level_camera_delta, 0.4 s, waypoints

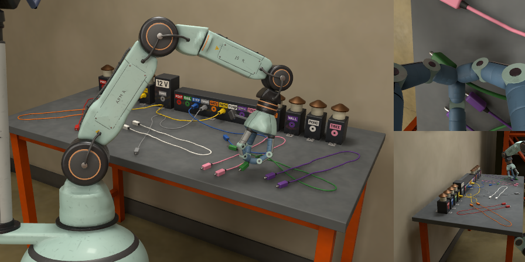R 160 537 1109, -28 92 -26, 75 38 54, 1, tips 0 -10 131, 6 0 135, -8 2 134. Base. Camera 582, 1 37 93, 100 -2 0

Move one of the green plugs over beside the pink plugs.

R496535489497486512499t500503498i488497492m510497493 B500500500
